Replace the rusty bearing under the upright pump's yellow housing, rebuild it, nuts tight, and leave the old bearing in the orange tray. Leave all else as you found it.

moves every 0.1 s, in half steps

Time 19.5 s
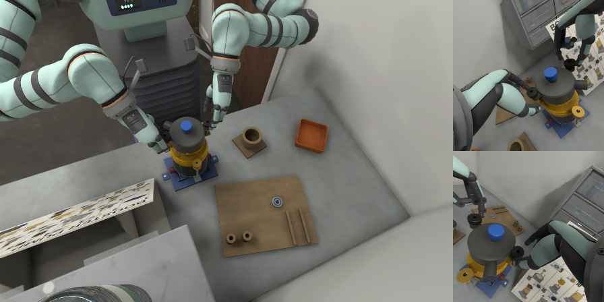C563 R474630321528595517551500414021t514514605i513558605m506537562e381616334 L501630340469595490471500596020t513480604i512433606m506463562e563615410

R496496528t496509499 L497498478i500512499
R505498526t499506499i500501500 L490498480i501510499
R501498511t500502500 Li501507499
Rt501500500
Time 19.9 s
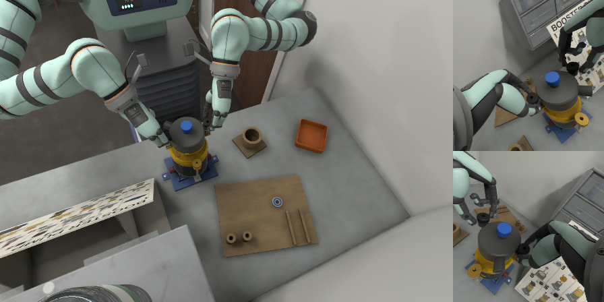C563 R475630325528595517551500414015t512520604i513560605m506537562e381615334 L500630337469595491471500596015t513480605i513443605m506463562e561615408

hold
Li500502500
Rt500499500
L502496501i500501500
L508496503
R494496508 L512496497
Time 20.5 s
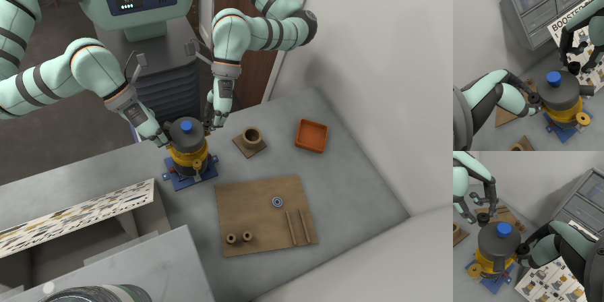C563 R475630325528595517551500414016t513519604i513560605m506537562e381615334 L501630337469595491471500596014t513480605i513443605m506463562e561615408

R487496520 L515496484i500499500
R486496525i500499500 L504496478i500498500
R494498518 L481496483
R506498495i501489499 L466498504t502493499
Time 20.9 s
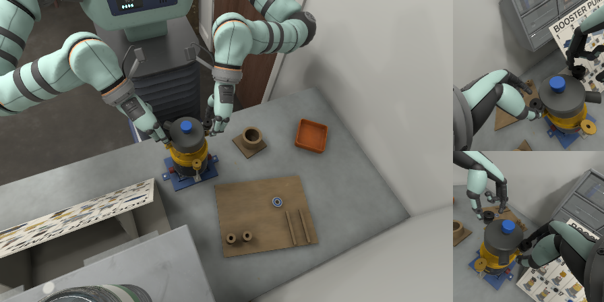C563 R473630328528595516550500414021t513519604i512569606m506537562e379615334 L500630333469595491471500596023t509488605i513442605m506463562e560615406

R521498466i501486499 L468498538t505489499i500499500
R522498461i501488499 L489496550t504492499
R512496481i500497500 L520496536t501498500
R500496503t500506500i500502501 L525498510t500501500
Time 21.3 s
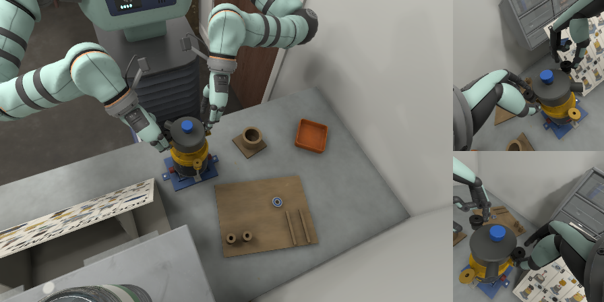C563 R476630322528594517551500414021t513512605i513556605m506537562e382615334 L499630340470595490471500596019t514479604i514431606m506463562e562614409

R493498520t500509499 L512498484i499510499
R492498524t501509499i500503500 L500498480i499512499
L496496489i500509499
Rt500501500 L497496498i500504500
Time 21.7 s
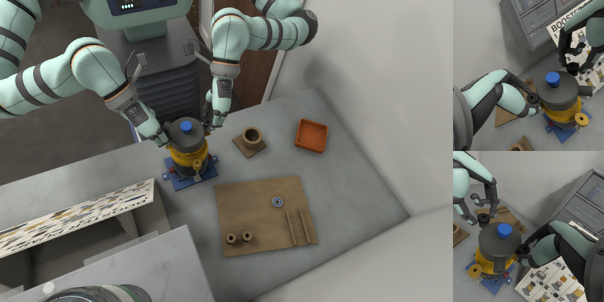C563 R475630325528595517551500414014t513521604i513559605m506537562e381615334 L500630337469595491471500596015t513480604i512443605m506463562e561614408

Rt500499500 Li500501500
hold
Rt500498500 Li500499500
hold
L499496504
Li500499500
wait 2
